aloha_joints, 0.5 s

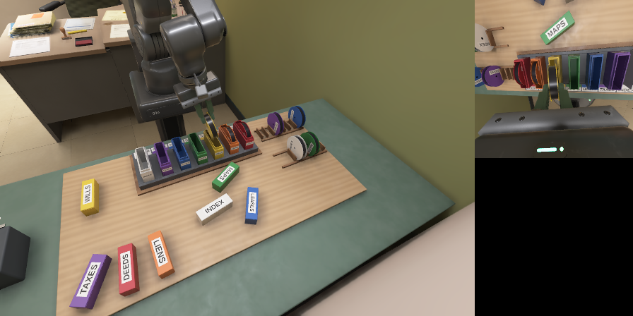R joints -12 25 103 14 51 1, 447 58 176, 0 19 -98, 2 -98 -19, 17. Torso joints 459. Base. Camera 942 -90 575, -59 31 -75, 42 91 4
[-0.202, 0.442, 1.792, 0.248, 0.884, 0.025, 0.16, 0.459, 0.000, 0.000, 0.000]

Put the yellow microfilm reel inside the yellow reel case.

[-0.199, 0.463, 1.797, 0.252, 0.860, 0.015, 0.13, 0.459, 0.000, 0.000, 0.000]
